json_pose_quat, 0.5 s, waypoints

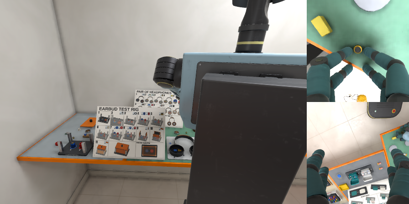R 332 -361 379, 0 0 -100, 0 100 0, 112, tips 19 -66 131, 19 66 131, -19 66 131, -19 -66 131. L 324 -73 17, -1 0 -100, 83 -56 -1, 18, tips 19 17 131, 19 -17 131, -19 -17 131, -19 17 131. Base. Camera -428 62 590, 85 39 -35, 42 -91 0
{"right": {"position": [0.332, -0.361, 0.379], "rotation": [0.001, 0.000, -1.000, 0.000], "gripper": 0.112, "thumb": [0.019, -0.066, 0.131], "index": [0.019, 0.066, 0.131], "middle": [-0.019, 0.066, 0.131], "ring": [-0.019, -0.066, 0.131]}, "left": {"position": [0.324, -0.073, 0.017], "rotation": [0.004, -0.884, -0.468, 0.002], "gripper": 0.018, "thumb": [0.019, 0.017, 0.131], "index": [0.019, -0.017, 0.131], "middle": [-0.019, -0.017, 0.131], "ring": [-0.019, 0.017, 0.131]}, "base": [0.000, 0.000, 0.000]}

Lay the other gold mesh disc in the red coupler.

{"right": {"position": [0.332, -0.362, 0.379], "rotation": [0.000, 0.000, -1.000, 0.000]}, "left": {"rotation": [-0.002, -0.884, -0.468, -0.001], "gripper": 0.008, "thumb": [0.019, 0.012, 0.131], "index": [0.019, -0.012, 0.131], "middle": [-0.019, -0.012, 0.131], "ring": [-0.019, 0.012, 0.131]}}
